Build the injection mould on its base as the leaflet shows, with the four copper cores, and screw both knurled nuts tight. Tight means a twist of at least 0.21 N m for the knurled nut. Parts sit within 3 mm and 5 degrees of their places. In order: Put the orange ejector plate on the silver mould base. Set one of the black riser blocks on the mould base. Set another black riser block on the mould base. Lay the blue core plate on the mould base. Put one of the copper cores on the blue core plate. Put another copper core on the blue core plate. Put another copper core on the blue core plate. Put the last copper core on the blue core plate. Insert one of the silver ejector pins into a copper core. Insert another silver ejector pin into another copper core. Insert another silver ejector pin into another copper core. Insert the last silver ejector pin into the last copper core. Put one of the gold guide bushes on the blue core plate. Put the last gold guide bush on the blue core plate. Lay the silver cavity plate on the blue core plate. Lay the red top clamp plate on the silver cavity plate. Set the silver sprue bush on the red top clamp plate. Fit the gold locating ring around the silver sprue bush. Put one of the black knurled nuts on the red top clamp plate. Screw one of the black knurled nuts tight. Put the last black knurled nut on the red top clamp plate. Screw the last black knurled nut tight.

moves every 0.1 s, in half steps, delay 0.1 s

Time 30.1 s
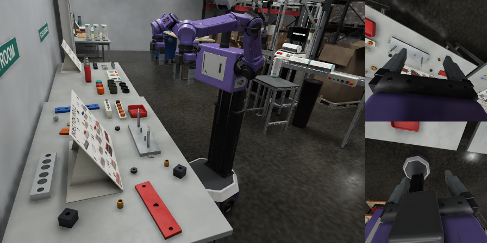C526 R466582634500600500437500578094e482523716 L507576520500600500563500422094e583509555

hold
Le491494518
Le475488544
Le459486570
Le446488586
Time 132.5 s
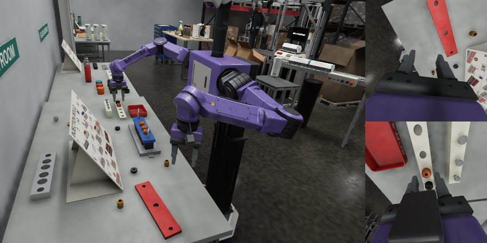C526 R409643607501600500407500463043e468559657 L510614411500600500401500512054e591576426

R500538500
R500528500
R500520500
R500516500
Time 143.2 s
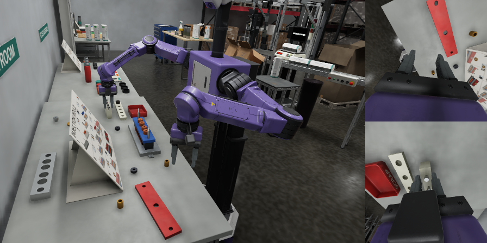C526 R402640574500600500407500463028e454554632 L510614411500600500401500512054e591577426

hold
R500500500
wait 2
R500500500500500500472
hold
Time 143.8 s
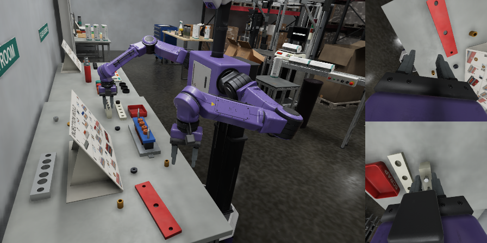C526 R402641574500600500407500463012e454554632 L510614411500600500401500512054e591577426

hold
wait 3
R500484500
R500466500
R500446500
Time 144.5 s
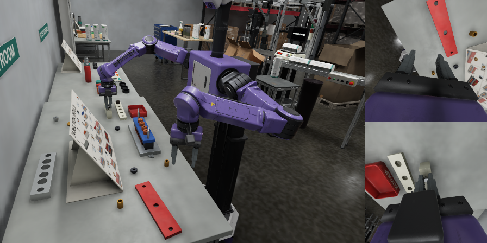C526 R402640574500600500407500463012e454554632 L510614411500600500401500512054e591577426

R500436500e510480512
R502430499
R505428496
R519428479
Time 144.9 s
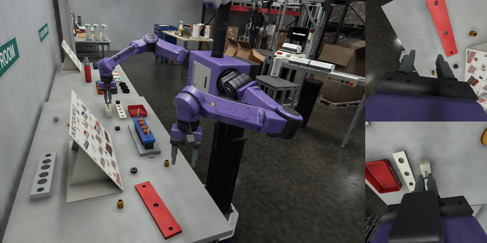C526 R402632574500600500407500463012e455551634 L510614411500600500401500512054e591577426

R538428458
R562430431
R581436410e506454469
R595444395e502456459
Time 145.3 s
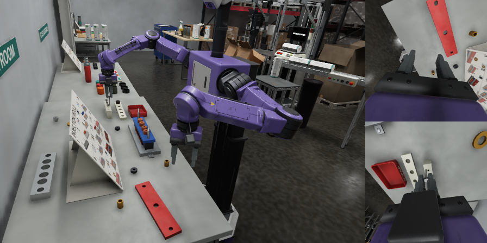C526 R406621569500600500407500463012e457546633 L510614411500600500401500512054e591577426

R602454387e501458448
R605462385e500458438
R605466382e503458428
R605472382e505460421
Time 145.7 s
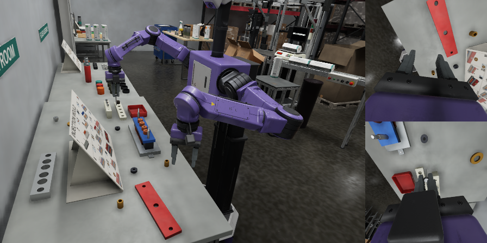C526 R422612551500600500407500463012e457537623 L510614411500600500401500512054e591576426

R606476381e507464414
R606480381e509468407
R609484381e512472402
R609490381e515476396
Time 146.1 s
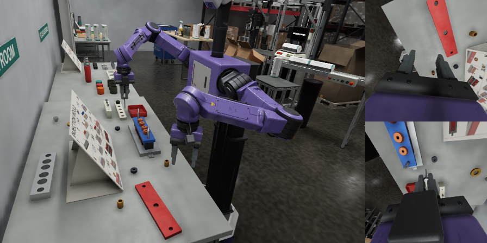C526 R438609533500600501407500463012e458532609 L510614411500600500401500512054e591577426

R609494381e520482393
R608502379e525488389
R605510382e529496388
R595524395e528506396
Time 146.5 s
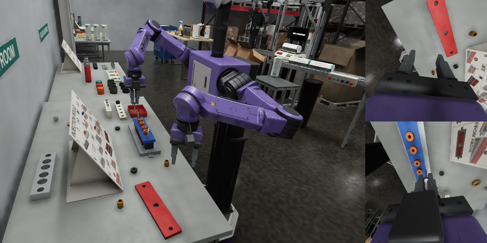C526 R455608514500600501407500463012e462529592 L510614411500600500401500512054e591576426

R579534414e524514410
R552542441e515518436
R529544466e505520459
R511538485
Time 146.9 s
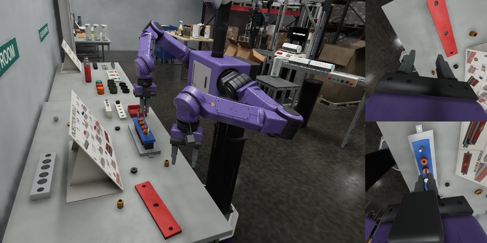C526 R466612502500600501407501463012e465531582 L510614411500600500401500512054e591577426

R505528496
R500518500
R500514500
hold
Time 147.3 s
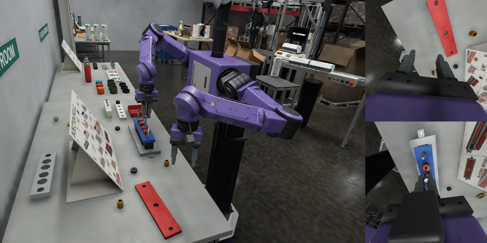C526 R468617500500600500407500463012e464533579 L510614411500600500401500512054e591577426

hold
hold
hold
R501506502
R501514502498500501500
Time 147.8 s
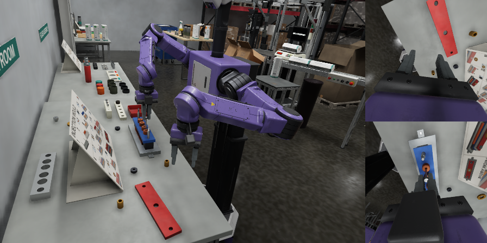C526 R468618500500600500407500463012e464533579 L510614411500600500401500512054e591577426

R501522502
R500528500
R500538500
R500550500
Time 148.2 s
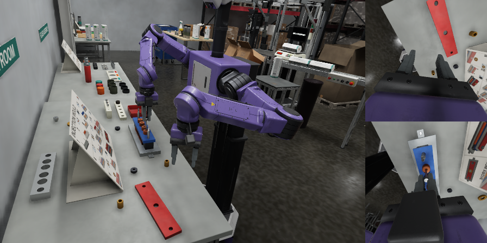C526 R468621500500600500407500463012e464535578 L510614411500600500401500512054e591577426

R500556500e490528488
R500554500
R498544501
R498534501
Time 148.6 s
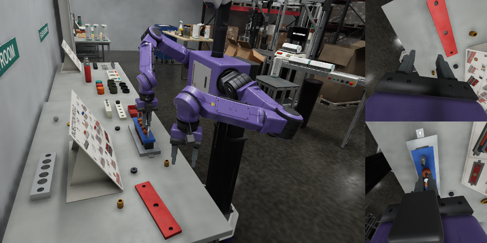C526 R468629500500600500407500463012e463538576 L510614411500600500401500512054e591577426

R498524501
R501518502
hold
hold
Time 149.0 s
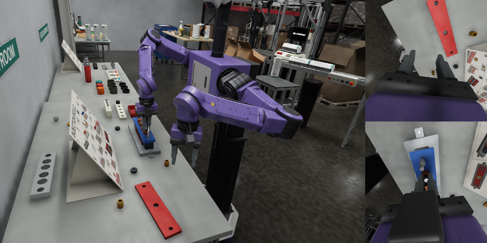C526 R468633500500600500407500463012e462540575 L510614411500600500401500512054e591577426

R500502500
hold
hold
R500502500500500500516
hold
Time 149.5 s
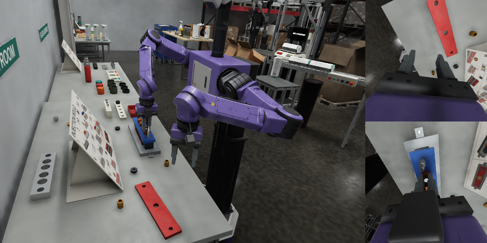C526 R468634500500600499407499463016e462540575 L510614411500600500401500512054e591577426

hold
hold
R500496500
R500484503
R495468507
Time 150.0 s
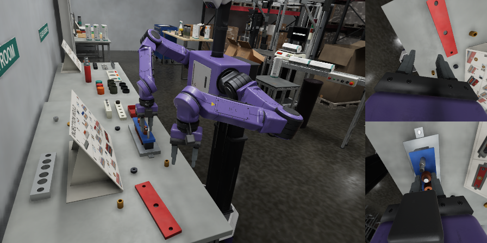C526 R468634500500600500407499463028e462540575 L510614411500600500401500512054e591577426

R479454525
R461446548e486474558
R439448574e478474586
R421454596e473480603
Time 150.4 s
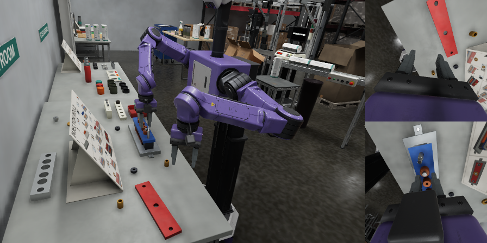C526 R464627504499600499407499463028e461536582 L510614411500600500401500512054e591577426

R409464609e475484614
R404472616e478492617
R402478620e483500615
R401484621e488506614
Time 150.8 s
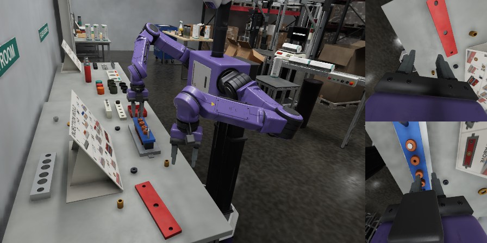C526 R451621520500600499407499463028e457534600 L510614411500600500401500512054e591577426

R401490621e492512610
R399492623e496518605
R401496621e501522598
R402500623503500500500e503526591
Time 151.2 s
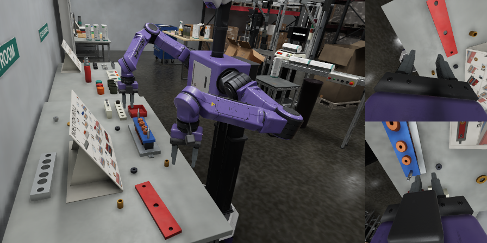C526 R436619538500600499407499463028e456536617 L510614411500600500401500512054e591577426

R402504623e505528584
R402506623e507530577
R401510621e506532567
R401516621e506536560
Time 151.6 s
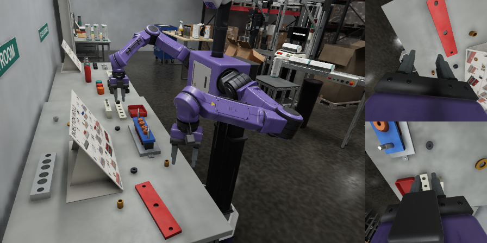C526 R421620556500600499407500463028e457541630 L510614411500600500401500512054e591577426

R402522620e504538551
R405528617e503540544
R416538603
R431544586
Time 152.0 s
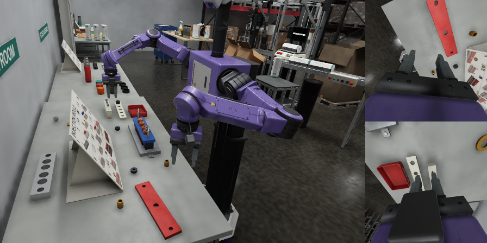C526 R407622572500600499407500463028e458545636 L510614411500600500401500512054e591577426

R453546560
R471542534
R487534516
R494524505
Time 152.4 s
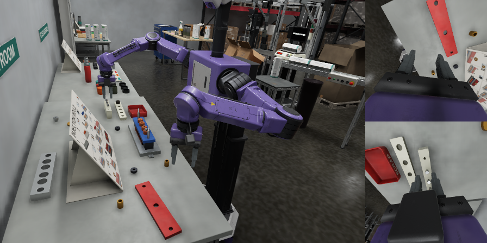C526 R398630583500600500407500463028e457550638 L510614411500600500401500512054e591577426

R498518501
R500512500
hold
hold
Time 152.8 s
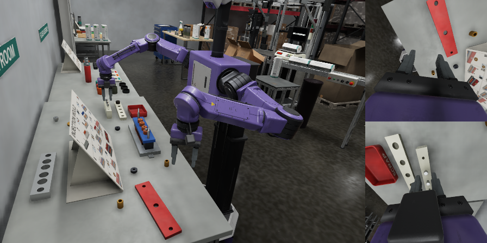C526 R398632583500600500407500463028e457551638 L510614411500600500401500512054e591577426

hold
hold
R501514502502500499500
R503526500
R503536500
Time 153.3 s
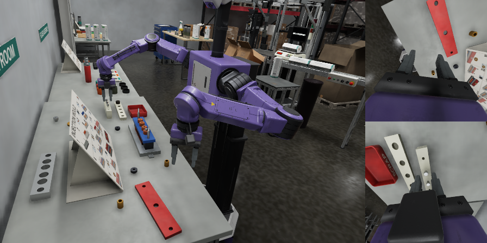C526 R398634583500600500407500463028e456551638 L510614411500600500401500512054e591577426

R502536499
R500530500
R500522500
R500516500
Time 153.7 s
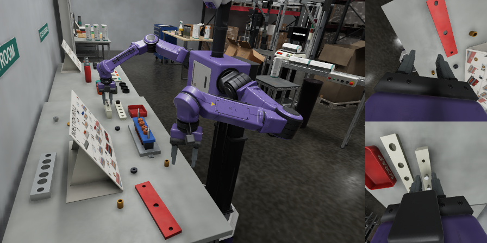C526 R398639583500600501407501463028e455553636 L510614411500600500401500512054e591577426

R500512500
hold
hold
hold
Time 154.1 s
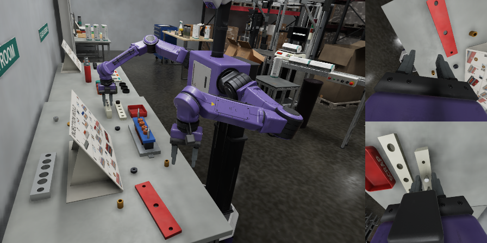C526 R398641583500600501407500463028e455554636 L510614411500600500401500512054e591577426

hold
R500500500500500500472
hold
hold
hold
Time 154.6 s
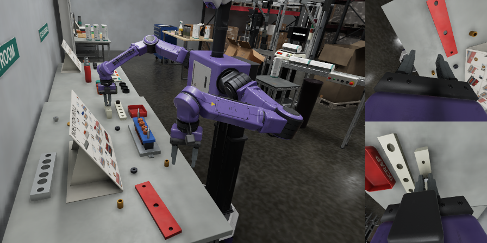C526 R398641583500600501407500463012e455554636 L510614411500600500401500512054e591577426

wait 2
R500484500
R500466500e507494512
R500446500
R500436500
R502430499
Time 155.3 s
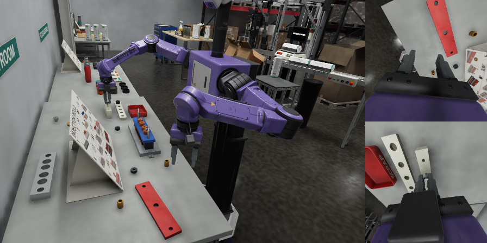C526 R398636583500600500407500463012e456553637 L510614411500600500401500512054e591577426

R505428496
R521426478
R538426458
R562430431
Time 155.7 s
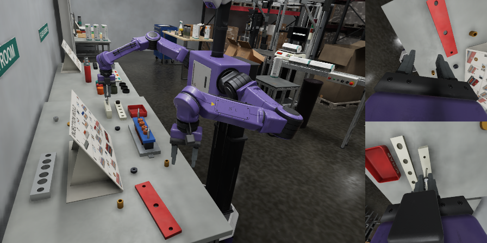C526 R400624581500600500407500463012e458547638 L510614411500600500401500512054e591577426

R581436410e508456478
R594446394e504458468
R602454387e502458459
R603462383499500498500e501456448
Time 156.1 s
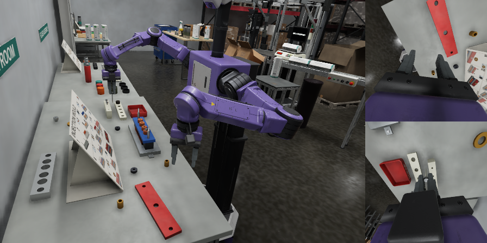C526 R411615569500600501407500463012e459542636 L510614411500600500401500512054e591577426

R606466384e500456440
R606472381e499458430
R609476381e502458421
R608480379e504462414
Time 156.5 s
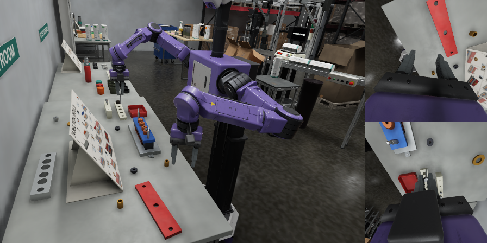C526 R427610551500600500407500463012e459535627 L510614411500600500401500512054e591577426

R608484379e506464407
R608490379e509470401
R609496381e513474396
R608502379e516482391
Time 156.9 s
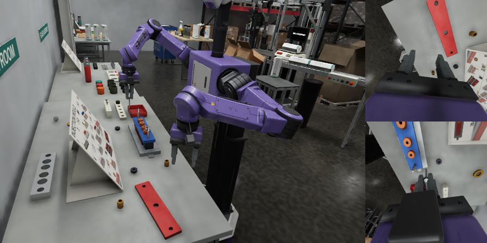C526 R443608533500600501407500463012e460529613 L510614411500600500401500512054e591577426

R606510384e518490389
R595522395e517500395
R581534412e513508409
R554542440
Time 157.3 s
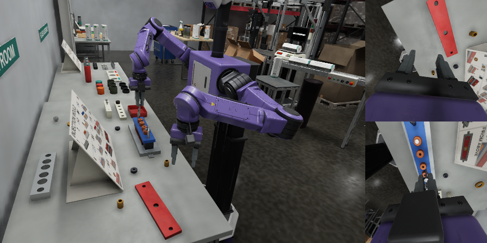C526 R460610514500600501407501463012e463527593 L510614411500600500401500512054e591577426

R530544465
R513538484
R503528495
R502520499
